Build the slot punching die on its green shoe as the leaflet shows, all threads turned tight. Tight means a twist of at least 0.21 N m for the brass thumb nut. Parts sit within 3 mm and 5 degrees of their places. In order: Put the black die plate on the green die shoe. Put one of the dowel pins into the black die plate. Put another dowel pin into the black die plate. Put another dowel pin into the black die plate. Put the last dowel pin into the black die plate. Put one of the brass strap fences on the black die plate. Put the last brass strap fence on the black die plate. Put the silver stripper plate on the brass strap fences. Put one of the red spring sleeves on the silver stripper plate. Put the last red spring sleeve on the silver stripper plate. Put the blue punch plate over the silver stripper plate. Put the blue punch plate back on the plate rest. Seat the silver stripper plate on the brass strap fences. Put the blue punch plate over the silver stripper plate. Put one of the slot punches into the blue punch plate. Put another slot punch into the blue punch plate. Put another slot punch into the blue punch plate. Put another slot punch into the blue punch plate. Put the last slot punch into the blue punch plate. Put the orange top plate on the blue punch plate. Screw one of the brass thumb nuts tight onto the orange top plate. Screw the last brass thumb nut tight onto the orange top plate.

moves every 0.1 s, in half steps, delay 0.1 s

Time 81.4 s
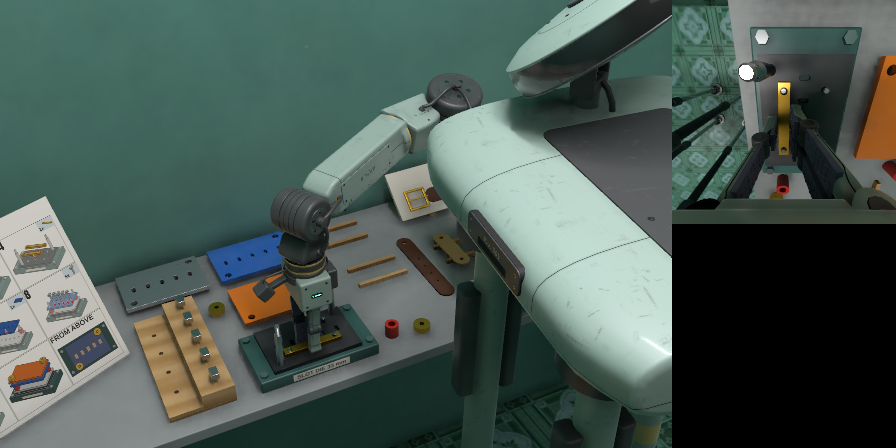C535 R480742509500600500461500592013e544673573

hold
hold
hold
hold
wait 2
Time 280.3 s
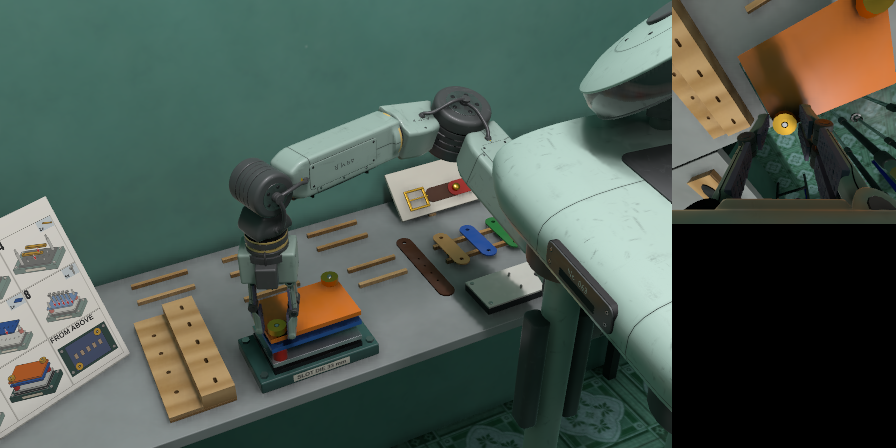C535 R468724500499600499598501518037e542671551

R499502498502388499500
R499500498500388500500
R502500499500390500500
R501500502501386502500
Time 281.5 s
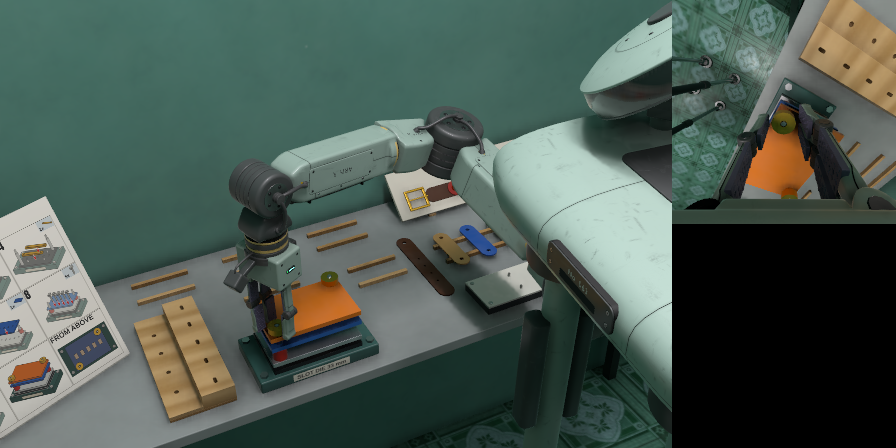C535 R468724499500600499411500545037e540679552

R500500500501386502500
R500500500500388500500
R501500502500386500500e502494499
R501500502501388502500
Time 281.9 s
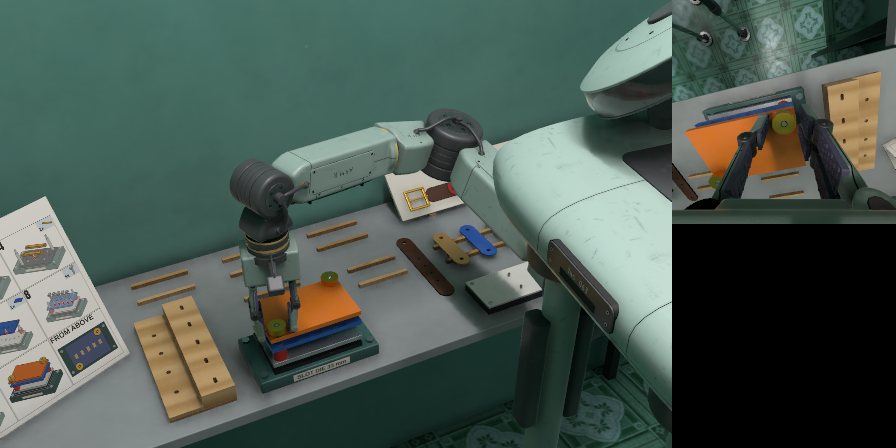C535 R468724499500600499407500463037e540678552

R500498500501386502500
R498502501500386500500e497496497
R498500501502388499500e503480497
R500498500503388501500
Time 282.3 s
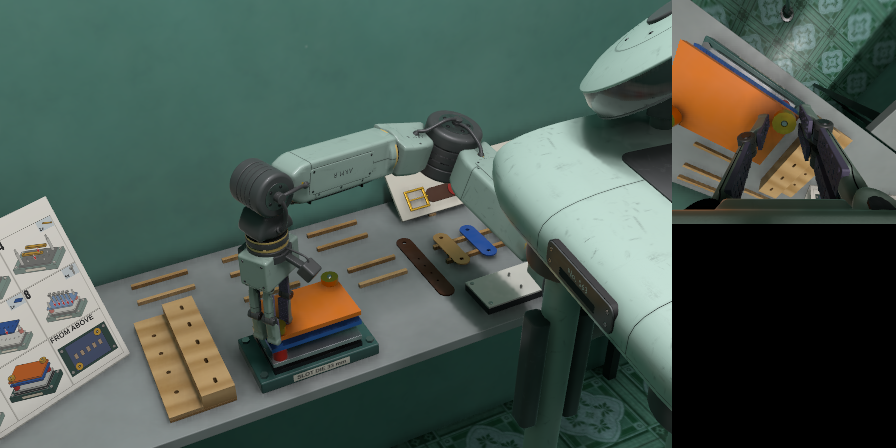C535 R467724500500600499464499407037e540677552

R500500500500386500500
R500502500500396500478
R500500500500438500500
R499500498500488500500
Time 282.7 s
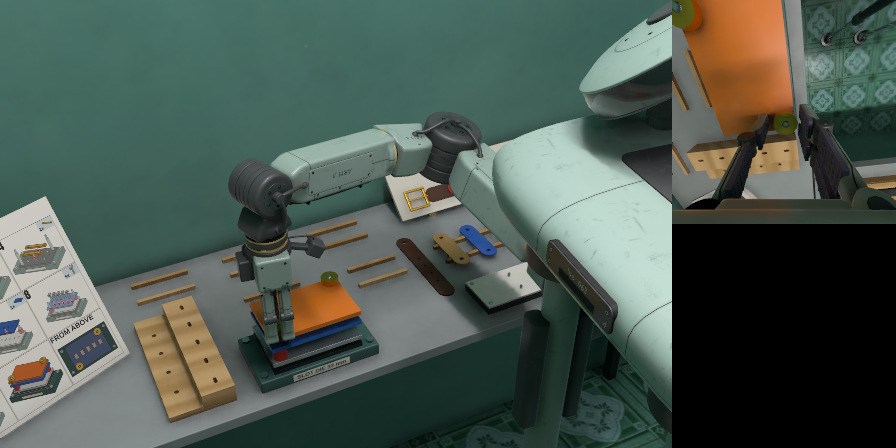C535 R468724500500600500540500408036e539681552

R500500500500548500500
R499500503500592500500
R501500502500610500500
R501500502500616500500
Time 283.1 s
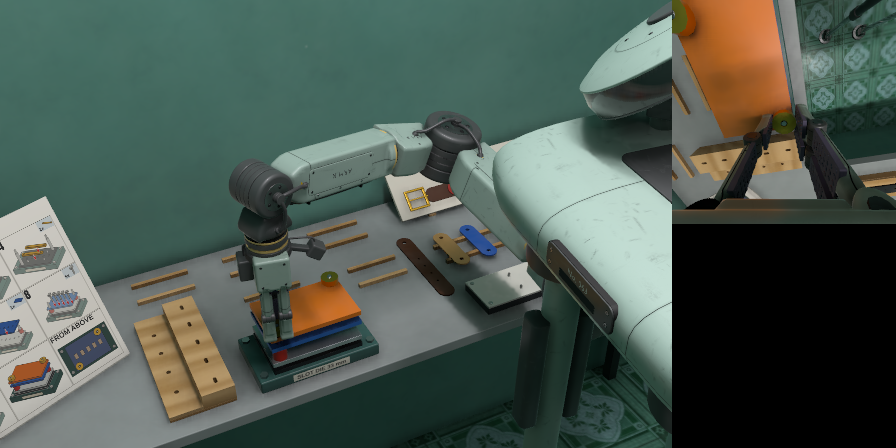C535 R468724499500600499500499400027e540678552

R501500502500614500500
R501500502499614498500
R501500502499614498500
R501500502499612498500
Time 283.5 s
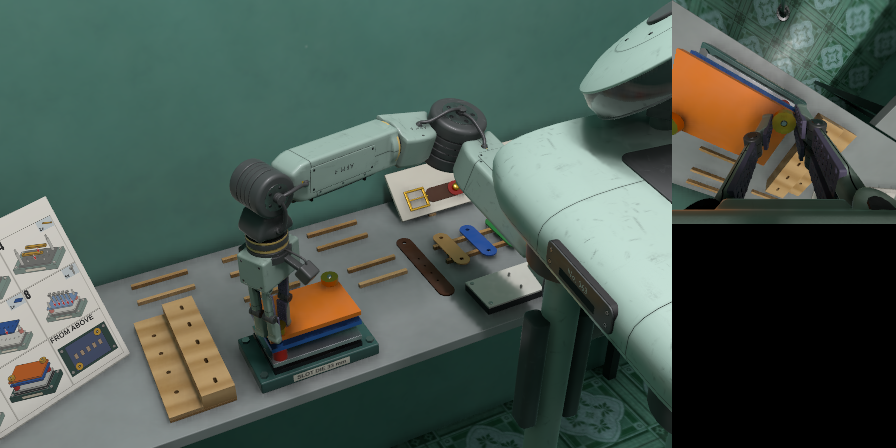C535 R468724499499600499433499426027e542673551

R500500500500614500500
R500500500500612500500
R500500500499612498500e503486497
R500500500499614498500e499496498
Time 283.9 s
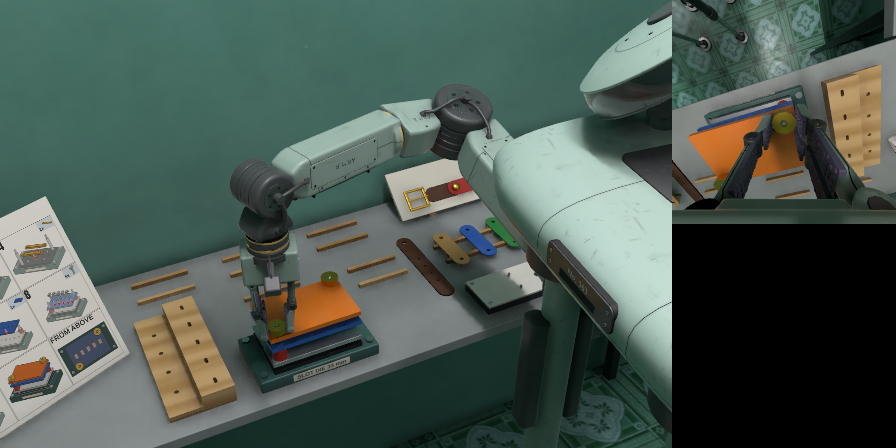C535 R468724499499600499400499500027e543667550

R500500500499614498500e499498498
R500500500499612498500e496508501
R498500501499614498500
R498500501499616498500e496508501
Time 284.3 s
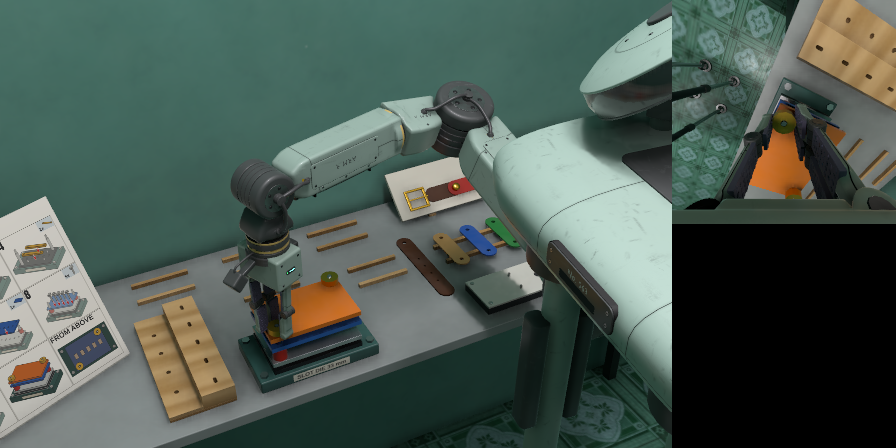C535 R468724499499600500432500574027e543666550

R498500501498612501500
R498500501498614501500e502496499
R498500501500614500500e499506503
R496500501500614500500
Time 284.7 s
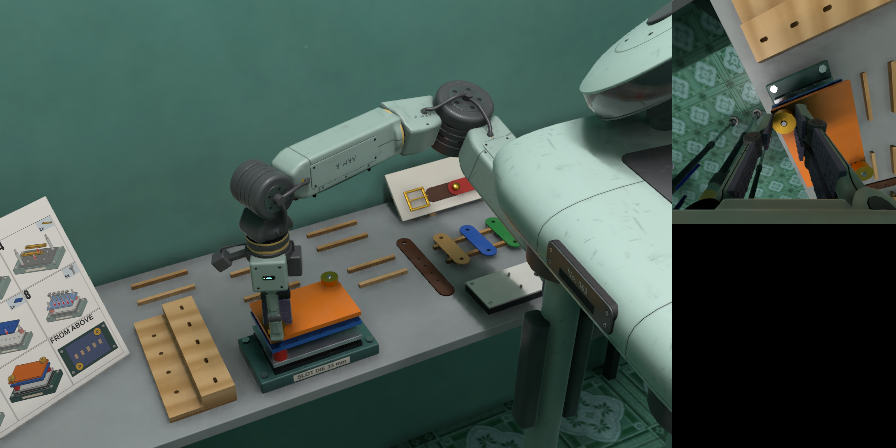C535 R468724499500600500521500598027e543666550

R496500501498612501500e498506501
R497500503498614501500e501504502
R497500503498612501500e502496499
R497500503500612500500e501502502
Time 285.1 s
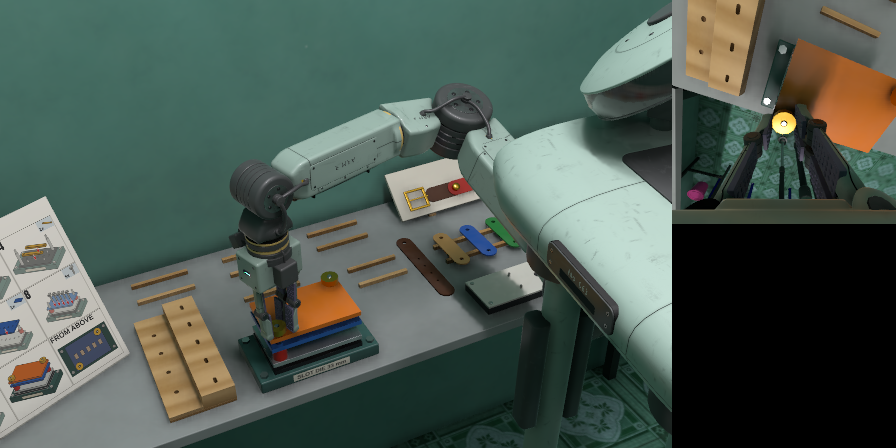C535 R468724499500600500581500559027e543667550

R497500503500616500500
R497500503500616500500e504478492
R499500503500614500500
R499500503500606500500
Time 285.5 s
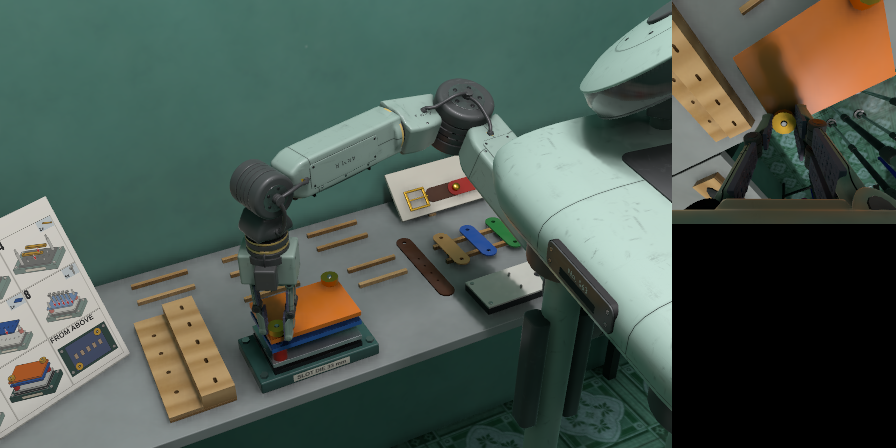C535 R468724499499600499595500470027e544662548

R499500503500566500500
R499500503500524500500
hold
hold
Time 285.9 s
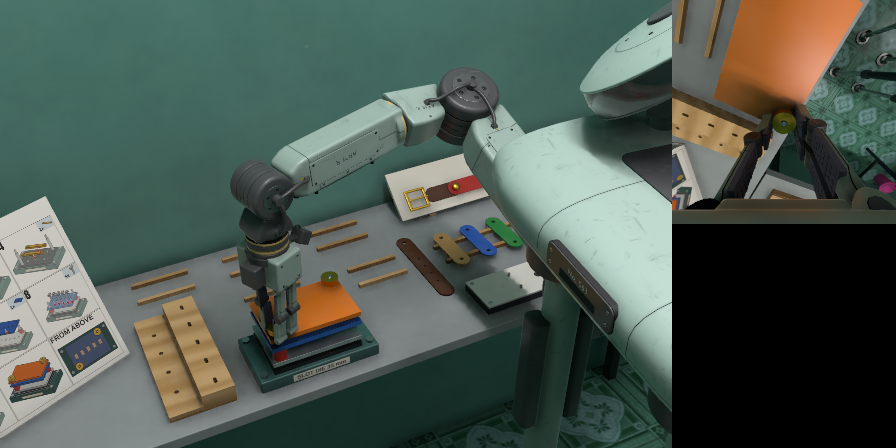C535 R468724499499600500576500435027e545659547

R499500503500496500510
R499500503500486500500
R499500503500448500500
R500500500500410500500
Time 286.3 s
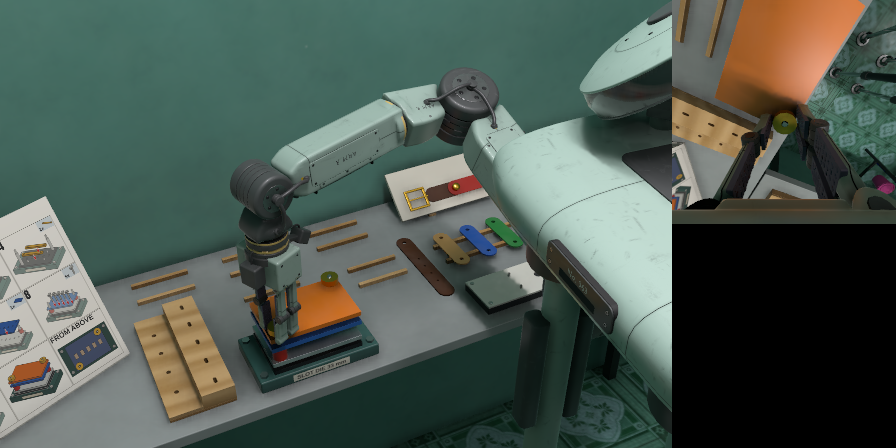C535 R467724500499600500581500441037e545661548

R500502500500390500500e490542514
R500500500500388500500
R501500497500390500500
R501500497501390502500
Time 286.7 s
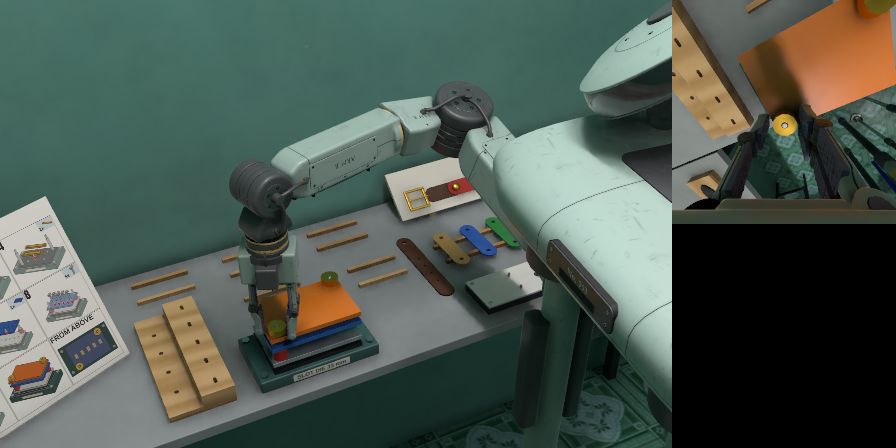C535 R467724500500600499599500517037e543668550

R500502500503386501500
R500500500502386499500
R500500500500388500500e491532505
R500500500500388500500
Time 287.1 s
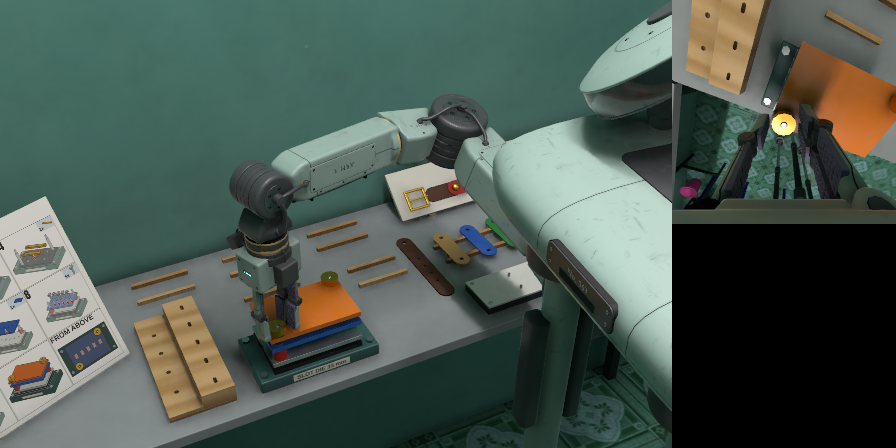C535 R468724499500600500555500584037e541675551

R500502500500386500500
R500500500501388502500
R500500500501388502500e503500501
R502500499500388500500
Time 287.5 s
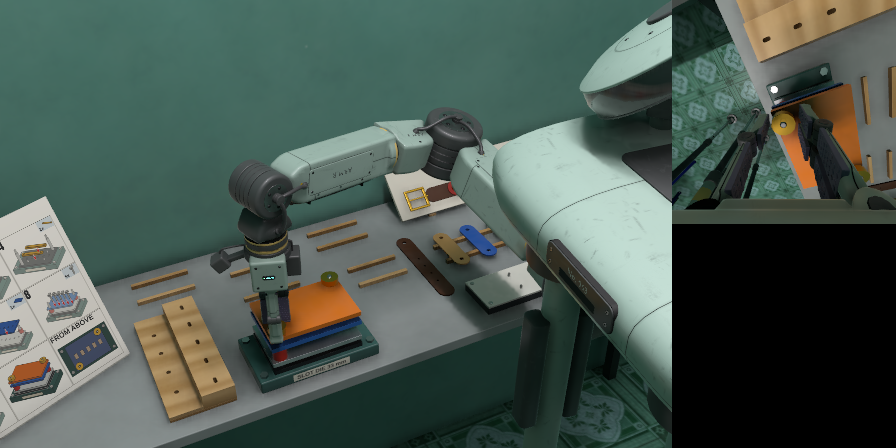C535 R468724499499600499475500597037e540678552

R500500500500388500500
R500500500500390500500e500498500
R501500502500388500500e504486499
R500498500501388502500
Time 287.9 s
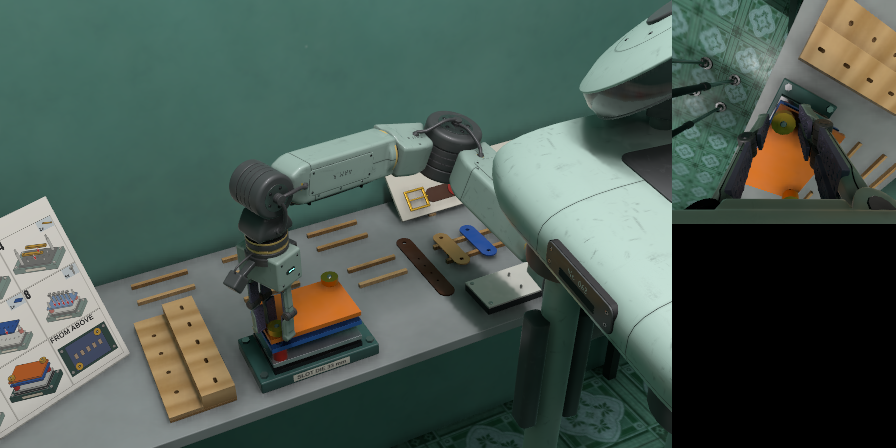C535 R468724499500600499417500555037e540679552

R500502500501388502500
R500502500500388500500e499494498
R500500500502388499500
R500498500501390502500
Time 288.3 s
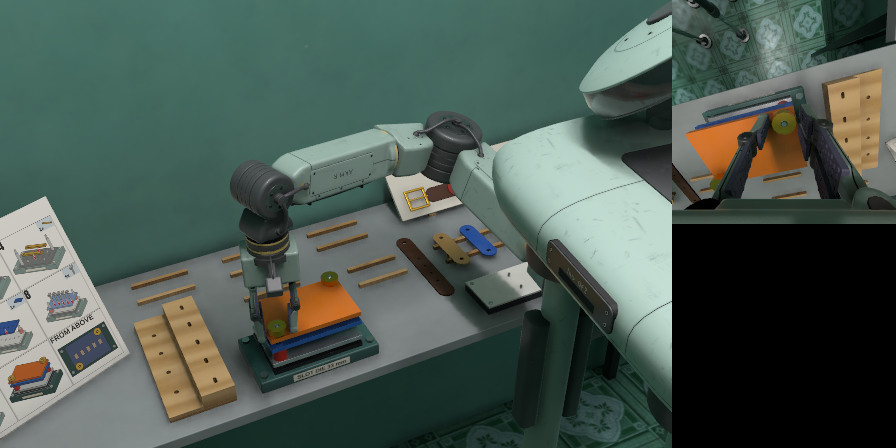C535 R468724500500600499406500466037e540678552

R500500500500386500500e500500500
R499500503500388500500e504484499
R500498500501388502500
R500500500501398502479
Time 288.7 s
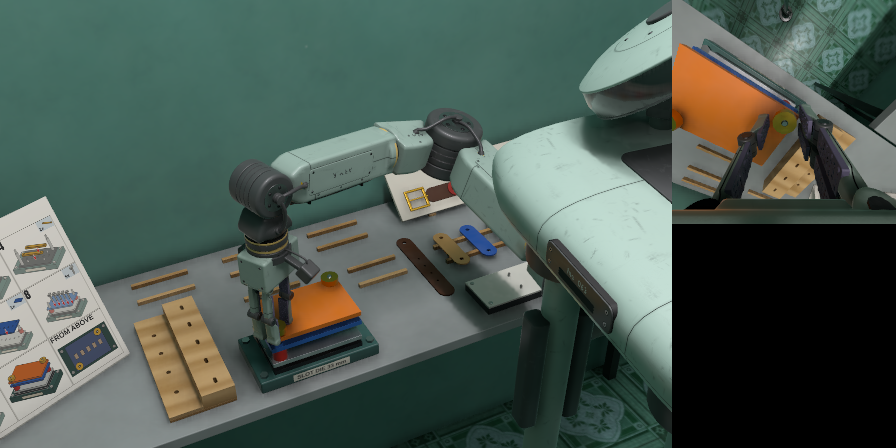C535 R468724500500600499461499408037e540679552

R500502500500436500500
R500500500500488500500
R500500500500546500500
R501500502499580498500
